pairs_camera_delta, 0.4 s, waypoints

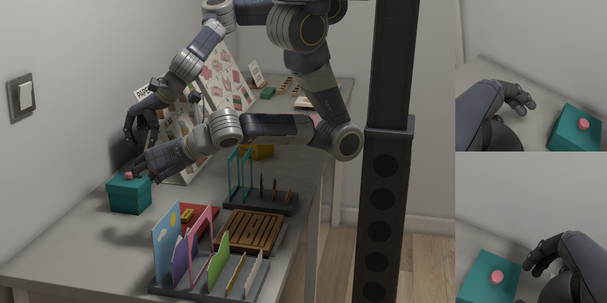R -219 -22 1539, -6 97 25, -90 -16 41, 36, tips 15 21 124, 24 72 126, 6 72 125, -10 40 66, -21 39 60. L -169 37 1416, -28 36 89, 91 -21 37, 69, tips 15 -5 124, 24 -89 125, 6 -89 125, -9 -40 65, -22 -39 59. Base. Camera 683, 0 -94 -35

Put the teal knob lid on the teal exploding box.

R: position x=+26 y=-38 z=+1 rotation rx=-4.2 ry=-9.5 rz=+3.8 grip=-1 thumb thumb_x=+0 thumb_y=+0 thumb_z=+0 index index_x=+0 index_y=+0 index_z=+0 middle middle_x=+0 middle_y=+0 middle_z=+0 ring ring_x=+0 ring_y=+0 ring_z=+0 little little_x=+0 little_y=+0 little_z=+0 | L: position x=+0 y=+0 z=+0 grip=+1 thumb thumb_x=+0 thumb_y=+0 thumb_z=+0 index index_x=+0 index_y=+0 index_z=+0 middle middle_x=+0 middle_y=+0 middle_z=+0 ring ring_x=+0 ring_y=+0 ring_z=-1 little little_x=+0 little_y=+0 little_z=+0 | base forward=+0 left=+0 turn_left=+0.0
